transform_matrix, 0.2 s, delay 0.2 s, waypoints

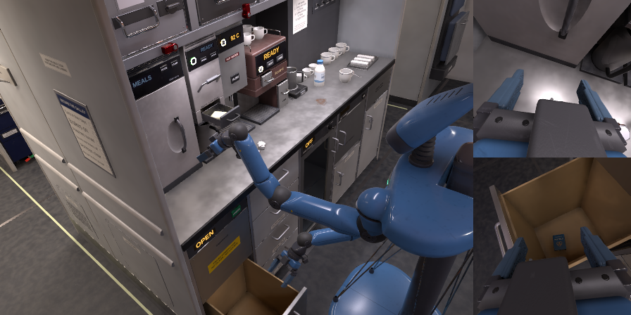R 427 332 559, 22 71 -67, 95 -30 0, 94. L 772 331 1159, 76 13 -64, 16 -99 0, 94. Camera -172 1091 2016, 57 -56 -60, -75 -65 -10
right matrix: 0.201 0.955 0.219 0.427 0.639 -0.297 0.709 0.332 0.743 -0.002 -0.670 0.559; gripper: 0.094
left matrix: 0.633 0.162 0.757 0.772 0.102 -0.987 0.125 0.331 0.767 -0.002 -0.641 1.159; gripper: 0.094

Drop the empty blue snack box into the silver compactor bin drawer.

done
